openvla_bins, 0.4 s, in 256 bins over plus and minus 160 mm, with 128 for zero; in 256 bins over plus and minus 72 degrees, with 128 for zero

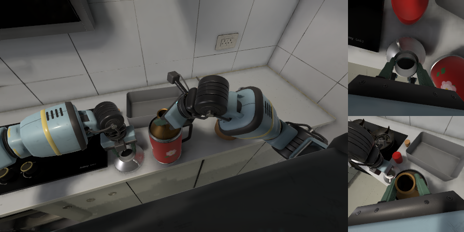R -36 2 496, -58 21 79, 52 -65 55, 45. L -191 140 601, 0 66 75, 94 -25 22, 54. Base. Head -16 49. Camera 610, 0 -65 -76

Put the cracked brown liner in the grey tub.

128 124 123 128 128 128 82 128 128 128 128 128 128 104 128 128 128 128 128
